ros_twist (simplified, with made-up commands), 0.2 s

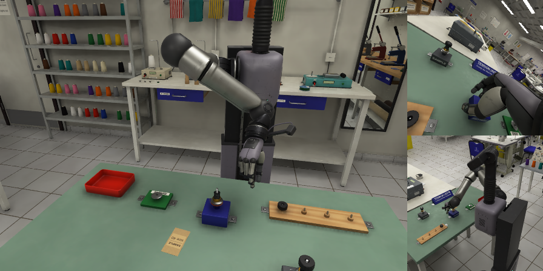R 472 -52 115, 23 11 -97, 83 -54 13, 15, tips 13 20 104, 13 59 105, 5 36 62, -8 34 55. Base. Camera 1029 -161 501, -91 -5 -42, -5 100 0

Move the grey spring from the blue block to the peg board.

twist: {linear: {x: 0.007, y: -0.068, z: 0.012}, angular: {x: 0.17, y: -0.15, z: -0.65}}
gripper: {position: 0.016}
thumb: {thumb_x: 0.000, thumb_y: 0.000, thumb_z: 0.000}
index: {index_x: 0.000, index_y: 0.000, index_z: 0.000}
middle: {middle_x: 0.000, middle_y: 0.000, middle_z: 0.000}
ring: {ring_x: 0.000, ring_y: 0.000, ring_z: 0.000}
cmd_vel: {linear: {x: 0.000, y: 0.000}, angular: {z: 0.00}}
